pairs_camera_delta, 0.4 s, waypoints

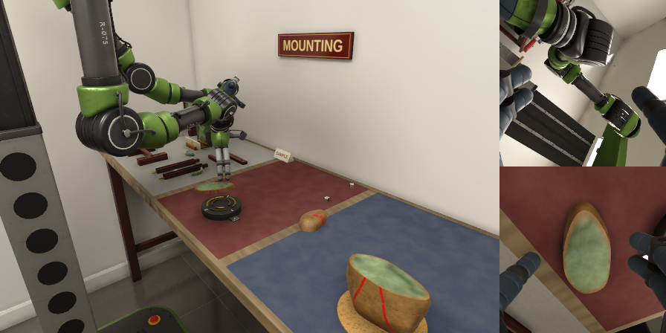R -91 12 1079, 3 94 35, 19 34 -92, 81, tips 0 -48 145, 12 50 147, -12 50 147. L -90 -233 1098, -7 38 -92, 62 -70 -34, 91, tips 0 55 145, 12 -54 146, -12 -54 146. Base. Camera 480, -4 -93 -38

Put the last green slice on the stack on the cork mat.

R: position x=-34 y=+37 z=+4 rotation rx=+1.0 ry=+2.2 rz=+0.3 grip=+3 thumb thumb_x=+0 thumb_y=-3 thumb_z=+0 index index_x=+0 index_y=+1 index_z=+0 middle middle_x=+0 middle_y=+0 middle_z=+0 | L: position x=-1 y=+0 z=-1 grip=+1 thumb thumb_x=+0 thumb_y=+0 thumb_z=+0 index index_x=+0 index_y=+0 index_z=+0 middle middle_x=+0 middle_y=+0 middle_z=+0 | base forward=+0 left=+0 turn_left=+0.0
